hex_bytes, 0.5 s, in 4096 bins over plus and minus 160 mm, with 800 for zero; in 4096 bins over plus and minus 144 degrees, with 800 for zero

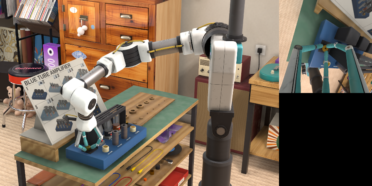R -213 913 1696, -4 91 42, 60 -32 73, 17, tips 0 -17 197, 11 4 197, -13 11 199. Base. Camera 992, 0 37 93, 100 -1 0

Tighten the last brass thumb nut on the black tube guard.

8097F68056FC74BB25FC78008008007EE84280B7D87EA80C800800800
